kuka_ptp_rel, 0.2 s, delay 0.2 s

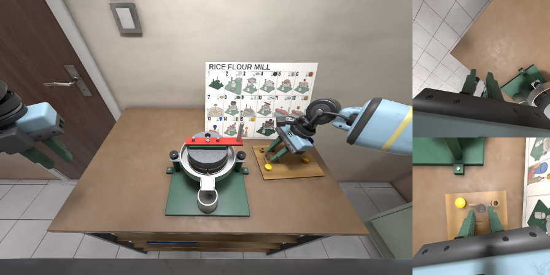R joints 111 55 -98 96 -73 66 -68, 513 -246 35, -2 39 -92, 97 22 7, 29. L joints 146 73 -105 126 -73 97 85, 372 334 202, 0 1 -100, 52 -86 0, 24. Torso joints 428. Base. Head 0 47. Camera 182 0 477, 68 0 -73, 0 -100 0

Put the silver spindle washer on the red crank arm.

R: PTP_REL {A1 -0.22, A2 -0.14, A3 -0.03, A4 -0.23, A5 -0.06, A6 -0.15, A7 -0.13}
L: PTP_REL {A1 -0.04, A2 -0.07, A3 -0.02, A4 -0.12, A5 -0.02, A6 -0.02, A7 -0.06}
